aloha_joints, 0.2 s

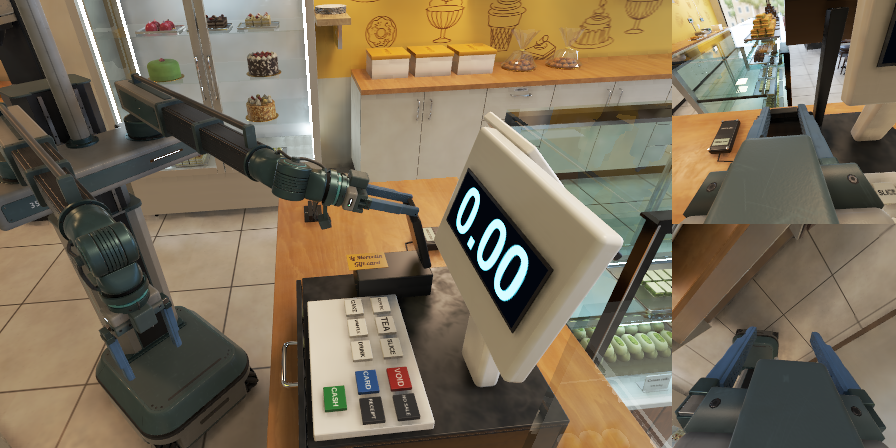R joints 7 125 166 0 -90 -7, 737 -252 1064, 0 0 -100, 0 -100 0, 80. L joints -8 168 187 -69 -55 78, 959 224 1231, 68 67 -30, 71 -71 0, 40. Torso joints 812. Camera 1304 -401 1654, -54 63 -55, 77 64 -3
[-0.142, 0.168, 0.187, -1.200, -0.957, 1.355, 0.50, 0.119, 0.125, 0.166, 0.002, -1.572, -0.120, 1.00, 0.812]

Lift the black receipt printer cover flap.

[-0.142, 0.168, 0.187, -1.198, -0.951, 1.354, 0.88, 0.120, 0.125, 0.166, 0.002, -1.572, -0.120, 1.00, 0.812]
